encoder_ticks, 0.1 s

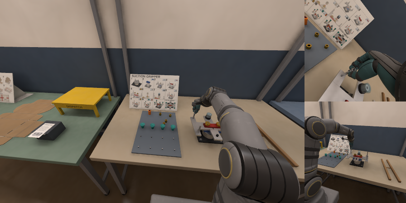R joints 5 9 -6 90 13 44 -18, 550 -52 147, 2 1 -100, 100 2 2, 5, tips 13 29 104, 20 46 106, 5 47 105. Torso joints 400. Base. Camera 27 168 562, 82 9 -57, 11 -99 0
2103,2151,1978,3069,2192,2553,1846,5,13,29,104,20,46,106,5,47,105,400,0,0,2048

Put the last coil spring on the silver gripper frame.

2104,2152,1978,3085,2196,2536,1840,0,14,38,101,18,39,103,5,43,103,400,0,0,2048
